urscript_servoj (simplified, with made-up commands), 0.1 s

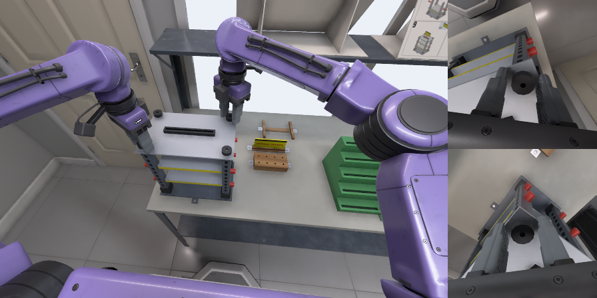R joints 112 4 81 62 -29 -115 -44, 544 30 288, 0 1 -100, -65 -76 0, 40. L joints 134 66 65 119 -28 -118 60, 412 258 288, 0 0 -100, 52 85 0, 39. Torso joints 744. Base. Head 6 52. Camera 126 8 653, 62 6 -78, 10 -99 0
right: servoj([1.9511, 0.0699, 1.4162, 1.0859, -0.5072, -2.0026, -0.7677])
right: rq_move(147)
left: servoj([2.3447, 1.1442, 1.1396, 2.0851, -0.4800, -2.0593, 1.0408])
left: rq_move(149)
set_torso([0.744])
set_base([0.000, 0.000, 0.0000])
set_head([0.1002, 0.9000])

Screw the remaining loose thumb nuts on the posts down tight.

right: servoj([1.8526, 0.0741, 1.5703, 1.0815, -0.5916, -2.1267, -1.3101])
left: servoj([2.4353, 1.1208, 1.0341, 2.0816, -0.4806, -2.0065, 1.6269])
